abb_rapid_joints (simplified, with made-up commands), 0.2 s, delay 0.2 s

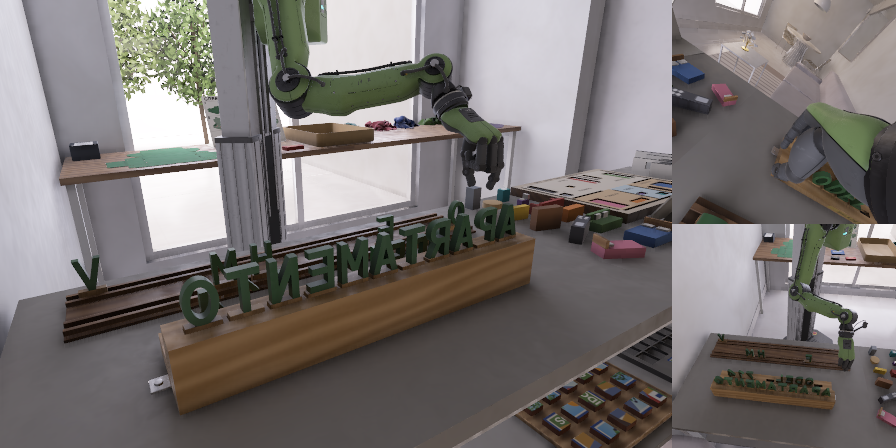R joints 7 31 93 -73 54, 509 -432 137, 6 -4 -100, 65 -76 7, 15, tips 15 25 124, 15 67 126, 6 44 74, -10 40 66. Torso joints 826. Base. Camera 385 -1235 321, -18 93 -32, 98 18 -3
MoveAbsJ [6.9,31.3,92.7,-72.7,53.8], v10, fine, tool0;
g_MoveTo 15.3;
Set_thumb [14.7,25.3,124.5];
Set_index [15.3,67.5,125.8];
Set_middle [6.2,43.7,74.2];
Set_ring [-10.0,40.2,66.0];
Set_torso [825.7];
Set_base [0.0,0.0,0.0];

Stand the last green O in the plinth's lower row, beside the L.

MoveAbsJ [-3.5,26.3,101.8,-66.5,63.8], v300, fine, tool0;
Set_thumb [14.8,25.0,124.4];
Set_index [15.1,67.6,125.7];
Set_middle [6.1,43.7,74.3];
Set_ring [-10.0,40.2,66.1];
